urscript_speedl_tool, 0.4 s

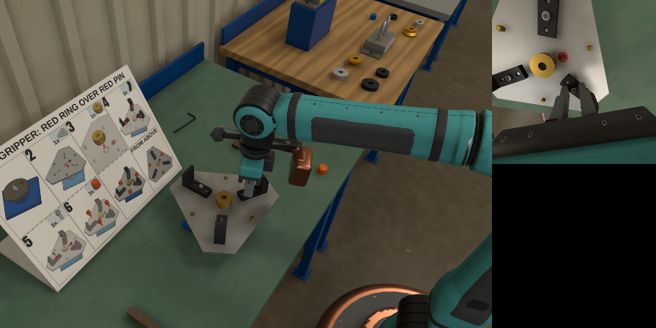R 70 736 638, 0 100 0, 14 0 99, 19. Base. Camera 832, 6 72 69, 100 -8 0

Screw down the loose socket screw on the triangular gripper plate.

speedl(in_tool([0.000, 0.000, -0.001, 0.00, 0.00, -1.74]), a=5)
rq_move(212)
set_base([0.000, 0.000, 0.000])
